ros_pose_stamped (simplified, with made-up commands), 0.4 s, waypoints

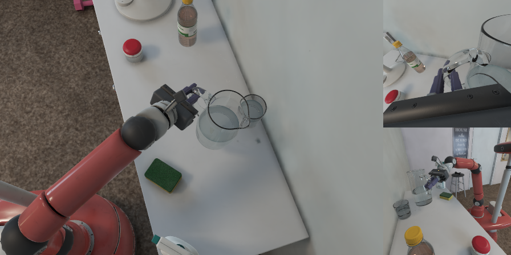R 549 328 190, 64 64 -43, 69 -72 -5, 15. Camera 495 -75 996, 4 35 -94, 100 -9 1
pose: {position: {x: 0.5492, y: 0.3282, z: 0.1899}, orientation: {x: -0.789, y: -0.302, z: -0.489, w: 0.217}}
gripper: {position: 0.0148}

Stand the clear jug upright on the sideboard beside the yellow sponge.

pose: {position: {x: 0.5718, y: 0.2283, z: 0.1690}, orientation: {x: -0.797, y: -0.286, z: -0.516, w: 0.125}}
gripper: {position: 0.0000}
